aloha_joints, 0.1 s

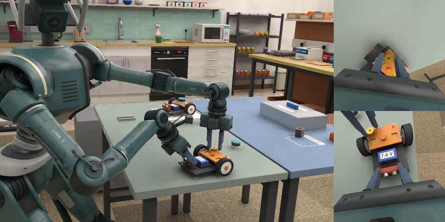R joints 47 11 -62 99 -150 74 29, 492 80 53, 48 42 -77, 65 -76 -1, 45. L joints 74 29 -73 69 -106 94 114, 571 194 67, 0 0 -100, 97 -24 0, 31. Torso joints 355. Base. Camera 640 -1035 535, -20 94 -27, 98 21 3
[1.299, 0.506, -1.271, 1.210, -1.852, 1.637, 1.991, 0.28, 0.824, 0.199, -1.089, 1.735, -2.610, 1.292, 0.509, 0.41, 0.355, 0.000, 0.000, 0.000]

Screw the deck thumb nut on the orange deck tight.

[1.278, 0.501, -1.244, 1.208, -1.876, 1.644, 2.386, 0.28, 0.824, 0.199, -1.089, 1.735, -2.610, 1.291, 0.509, 0.37, 0.355, 0.000, 0.000, 0.000]
